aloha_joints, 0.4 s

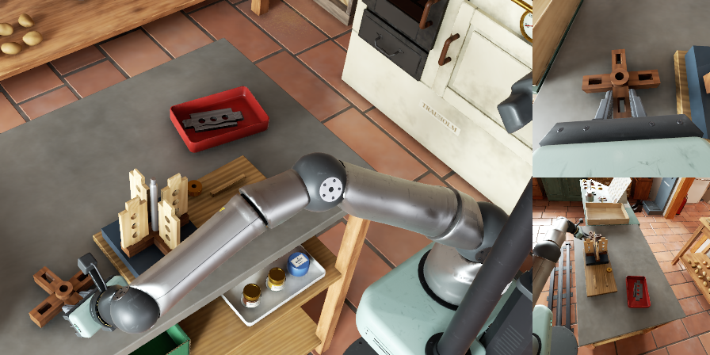R joints -54 60 38 62 -84 66 -83, 398 676 26, 69 16 -71, 23 -97 0, 28. Torso joints 370. Base. Camera -283 911 1183, 47 -46 -75, -62 -78 9
[-0.948, 1.046, 0.662, 1.074, -1.459, 1.150, -1.456, 0.25, 0.370, 0.000, 0.000, 0.000]

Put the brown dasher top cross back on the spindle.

[-0.914, 0.935, 0.720, 1.064, -1.391, 1.246, -1.545, 0.11, 0.371, 0.000, 0.000, 0.000]
